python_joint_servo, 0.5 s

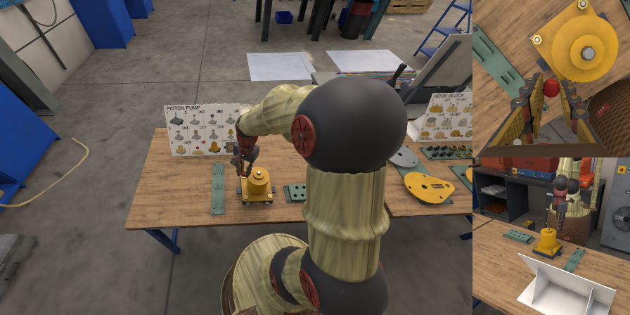R joints 8 -7 32 112 1 43 46, 448 -57 1038, 0 1 -100, -82 -57 -1, 22. Torso joints 252. Base. Camera 44 161 1737, 56 -25 -79, -40 -92 0
arm.servo_j([0.147, -0.123, 0.561, 1.952, 0.019, 0.748, 0.800])
arm.gripper.move(0.022)
torso.move(0.252)
base.move(0.000, 0.000, 0.000)

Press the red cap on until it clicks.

arm.servo_j([0.304, -0.139, 0.542, 1.951, -0.002, 0.789, 0.658])
arm.gripper.move(0.013)
